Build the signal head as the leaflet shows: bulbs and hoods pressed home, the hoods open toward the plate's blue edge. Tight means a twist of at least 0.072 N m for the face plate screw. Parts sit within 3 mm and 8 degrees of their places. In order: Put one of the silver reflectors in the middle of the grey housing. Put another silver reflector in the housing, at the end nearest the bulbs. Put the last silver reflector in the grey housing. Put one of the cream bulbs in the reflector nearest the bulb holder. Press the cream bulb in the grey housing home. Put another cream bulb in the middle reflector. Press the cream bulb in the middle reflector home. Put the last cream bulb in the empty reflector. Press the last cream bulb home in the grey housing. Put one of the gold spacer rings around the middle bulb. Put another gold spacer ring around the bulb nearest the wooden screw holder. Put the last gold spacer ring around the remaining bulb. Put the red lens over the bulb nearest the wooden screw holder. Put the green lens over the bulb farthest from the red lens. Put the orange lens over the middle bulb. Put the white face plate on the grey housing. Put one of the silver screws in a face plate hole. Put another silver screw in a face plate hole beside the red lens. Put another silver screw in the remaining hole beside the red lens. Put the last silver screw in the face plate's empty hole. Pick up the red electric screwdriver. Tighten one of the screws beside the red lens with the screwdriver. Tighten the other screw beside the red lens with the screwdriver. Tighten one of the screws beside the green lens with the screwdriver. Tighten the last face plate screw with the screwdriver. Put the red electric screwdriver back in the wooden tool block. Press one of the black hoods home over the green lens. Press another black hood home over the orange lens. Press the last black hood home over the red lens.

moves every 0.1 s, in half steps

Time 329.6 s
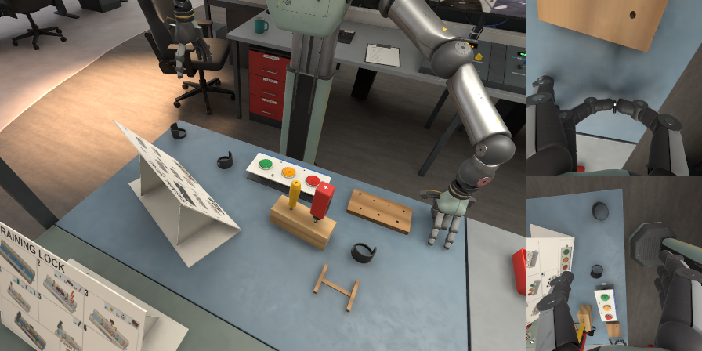C547 R440609484500600500545500589126t500428645i523571647m500571647r477571647e410518549 L647685376500600500526500596002t500512629i523412641m500492630r477411640e635580441

L499462506e524474504
L499458506i500505503r500504502
L498460504
L498464504
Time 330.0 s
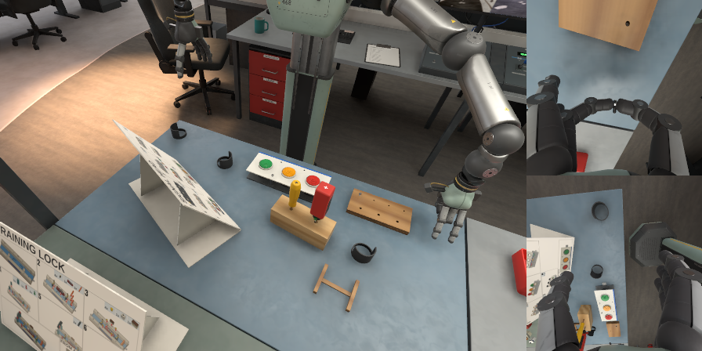C547 R440609484500600500545500589126t500428645i523571647m500571647r477571647e410518549 L647677376500600500526500596002t500512629i523418644m500492630r477416642e641575443

L500472504i500502501r500503501
L499482503
Lr500504502
Lr500504502
